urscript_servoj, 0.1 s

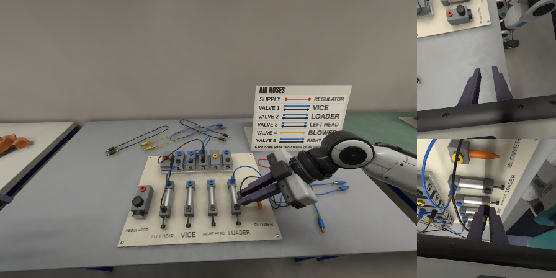R joints 49 66 -56 132 98 -64 -32, 325 -105 115, -2 63 -77, -100 1 4, 13. L joints 95 105 -80 108 114 -104 98, 273 463 198, -2 -34 -94, -100 0 2, 27. Torso joints 342. Base. Head -1 44. Camera 153 -1 515, 72 -1 -69, -1 -100 0
servoj([0.8581, 1.1485, -0.9748, 2.2975, 1.7037, -1.1195, -0.5660]) # right
rq_move(230) # right
servoj([1.6588, 1.8398, -1.3933, 1.8803, 1.9907, -1.8118, 1.7051]) # left
rq_move(202) # left
set_torso([0.342])
set_base([0.000, 0.000, 0.0000])
set_head([-0.0148, 0.7629])

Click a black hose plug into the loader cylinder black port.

servoj([0.8171, 1.1380, -1.0037, 2.2909, 1.6394, -1.0899, -0.6218]) # right
rq_move(255) # right
set_base([0.000, 0.000, -0.0001])
